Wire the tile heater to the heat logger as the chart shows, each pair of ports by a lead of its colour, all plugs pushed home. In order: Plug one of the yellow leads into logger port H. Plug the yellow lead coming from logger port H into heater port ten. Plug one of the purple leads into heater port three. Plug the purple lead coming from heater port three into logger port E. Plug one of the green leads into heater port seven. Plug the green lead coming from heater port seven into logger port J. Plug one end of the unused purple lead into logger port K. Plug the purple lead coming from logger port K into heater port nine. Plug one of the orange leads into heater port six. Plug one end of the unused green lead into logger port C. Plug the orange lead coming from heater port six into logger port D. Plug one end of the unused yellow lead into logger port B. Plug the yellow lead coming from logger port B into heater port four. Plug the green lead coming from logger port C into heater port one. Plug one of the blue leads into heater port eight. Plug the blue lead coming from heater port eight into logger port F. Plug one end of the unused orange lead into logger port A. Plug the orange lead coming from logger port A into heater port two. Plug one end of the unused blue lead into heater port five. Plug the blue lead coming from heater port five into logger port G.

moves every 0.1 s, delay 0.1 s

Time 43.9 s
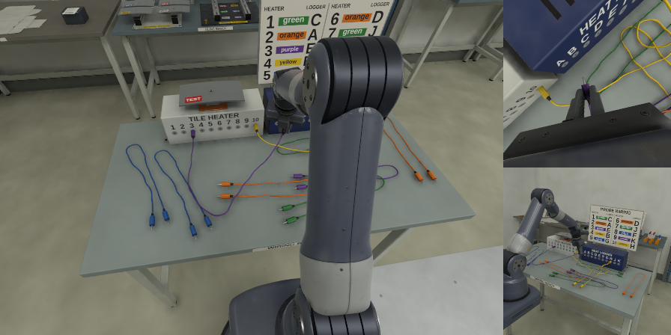C550 R532640411507594532597500477013e535541320 E491550

R554499523501478500500
R544510521500482499500
R531521518500486499500
R516523512
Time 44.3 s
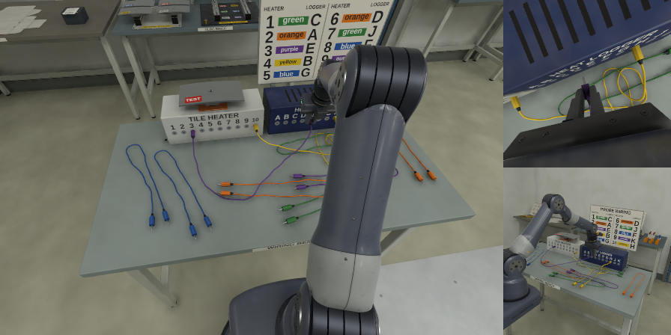C550 R554641422497594533600500509013e547548328 E491550

R506519505501498500500
R501510501
R501504500
hold
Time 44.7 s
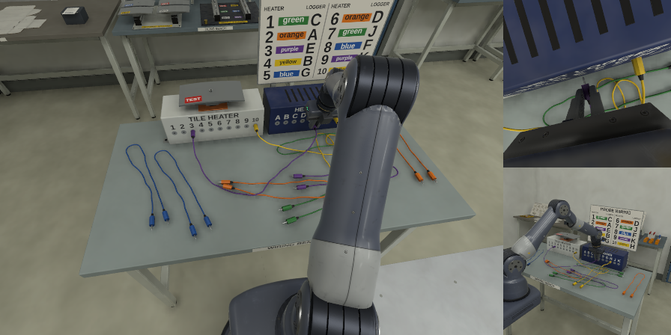C550 R559649425495594533599500516013e551553333 E491550

hold
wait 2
R501500501
R501500504
R501501505
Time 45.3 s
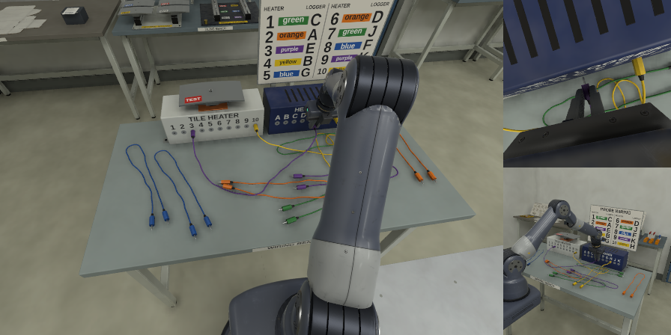C550 R559649425495594533599500516013e550553333 E491550

R500501505
R500500504
R501501506
R501501506
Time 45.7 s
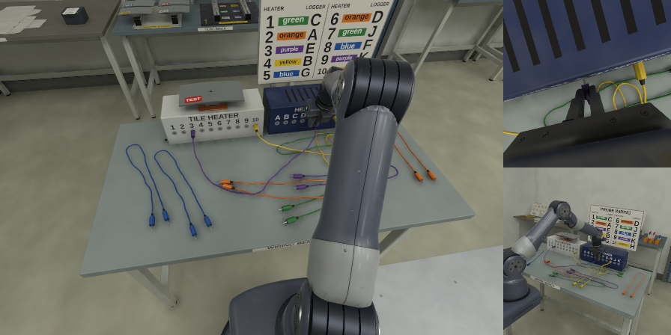C550 R558649427495594533599500516013e550555334 E491550

R500501507
R500501507
R500501508
R500501508
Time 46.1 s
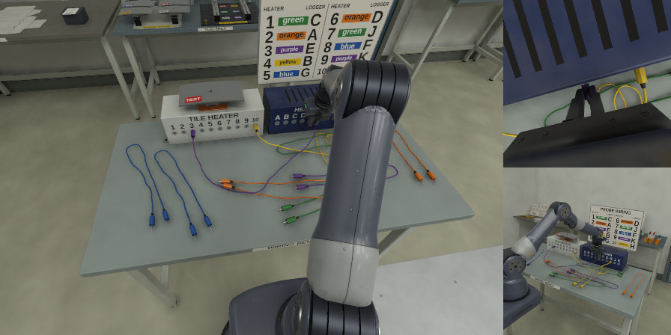C550 R558649429495595532599500516013e550556336 E491550

R500501508
R501501506
R501501507
R500501508
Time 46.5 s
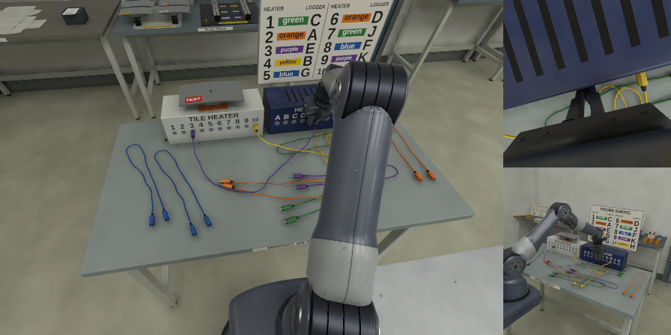C550 R558649430495595532599500516013e550557337 E491550

R500501509
R500501510
R500501511
R501502501500500500500
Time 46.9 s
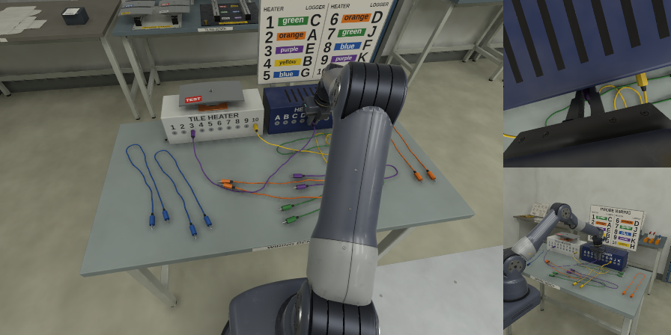C550 R558649430495595531599500516013e550558338 E491550

R501501501502500500500
hold
hold
hold
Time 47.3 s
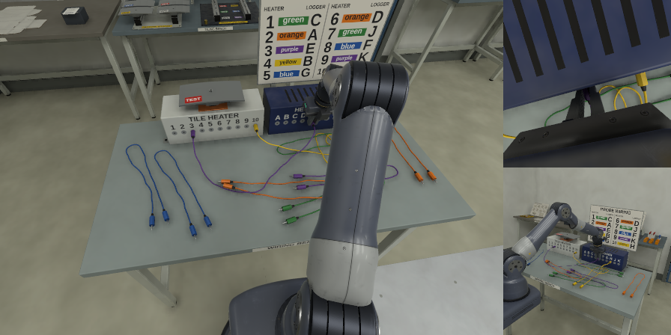C550 R558649430495595532599500516013e550557336 E491550

R501501502
R501501500500500500500
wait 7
R501500499500500500510
R501500499500500500508
hold
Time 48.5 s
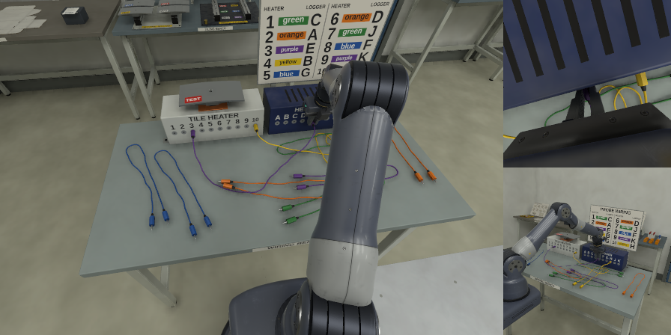C550 R558649430495595532599499516013e550557336 E491550

hold
R502501500
R502496500501500501500
R502488499
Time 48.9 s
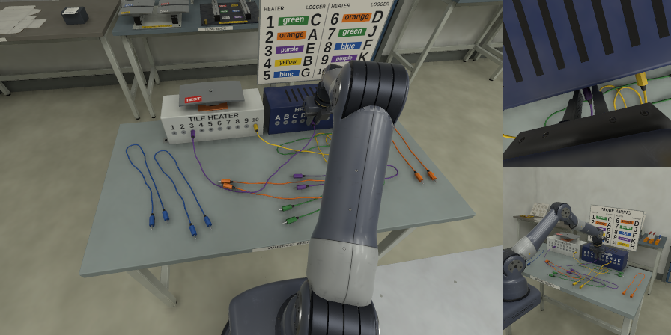C550 R558649430495595532599500516021e550557336 E491550

R511482496501507500500
R525482494501519500505
R536487493501527500500
R541496494500531500500
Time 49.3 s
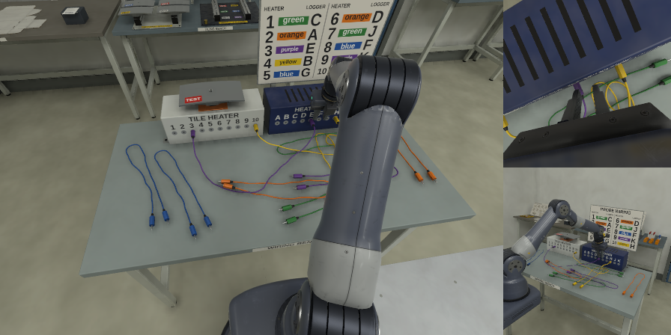C550 R565641428501594534600500497026e551553333 E491550

R543500494500533500500
R542501494500533500500
R543501494500533500500
R542502494500534499500
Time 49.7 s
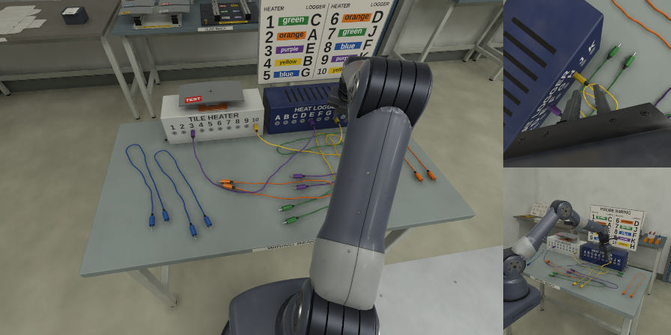C550 R581640426515594531589500455026e555554332 E491550

R543501493501534499500
R542502493501533499500
R540507493500532499500
R536517494500530500500
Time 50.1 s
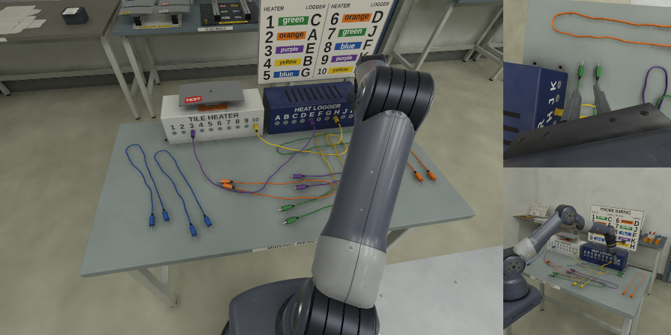C550 R602641422530594518550500414026e560559335 E491550

R526522495500522500500
R514522497500512499500
R505515499500505499500
R502507500
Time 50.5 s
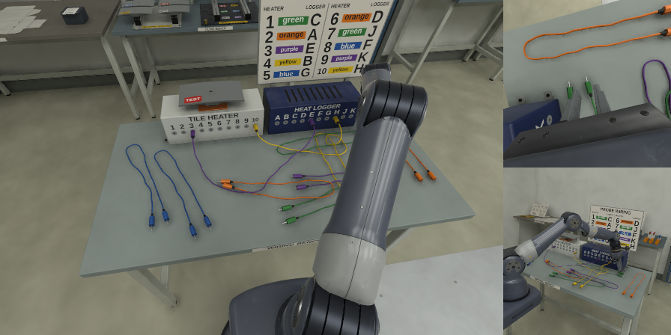C550 R611650420534593508524500403026e565568340 E491550

hold
hold
R501502500
R502506500500499501500
R502511500
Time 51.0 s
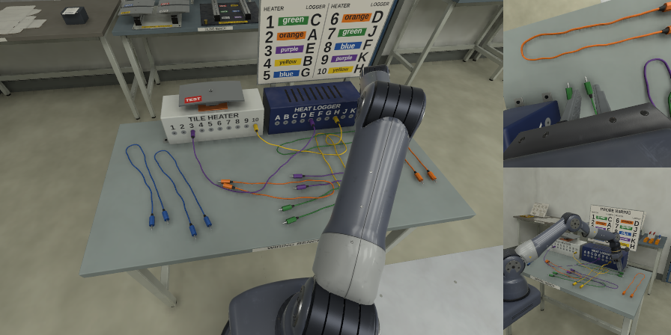C550 R611651421535593508524500403026e565569341 E491550

R502518500500500501500
R502522500500500501500
R503520500
R502514500
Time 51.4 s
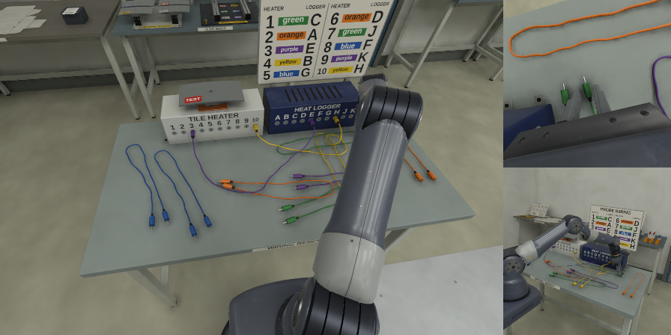C550 R611659421533594508524500403026e566572342 E491550

R501507500
hold
hold
R501500500500500501474
hold
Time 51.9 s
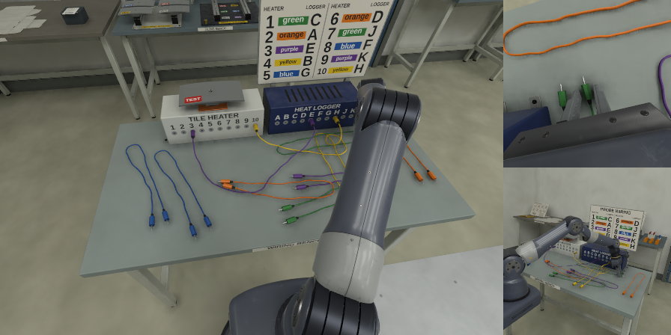C550 R611661421533594508524500403026e567574343 E491550

R502501500
hold
hold
hold
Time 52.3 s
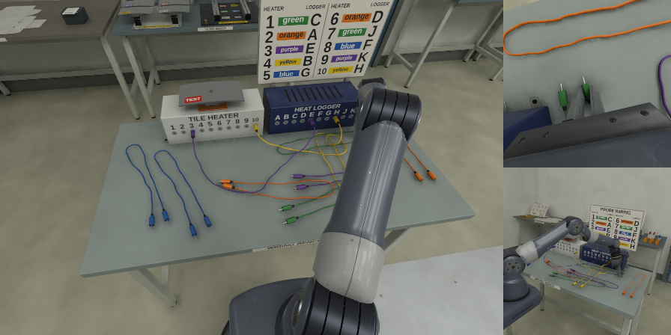C550 R611661421532594508524500403013e567574343 E491550

hold
hold
R501493500500498500500
R500483500500496500500
R491468500501492500500
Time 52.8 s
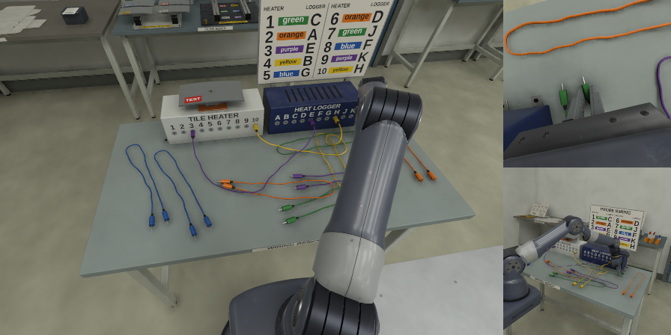C550 R611659421532594509527500404013e567573343 E491550

R479462499500488500500
R462469497500484500500
R447483496500481501500
R439492495499480501500
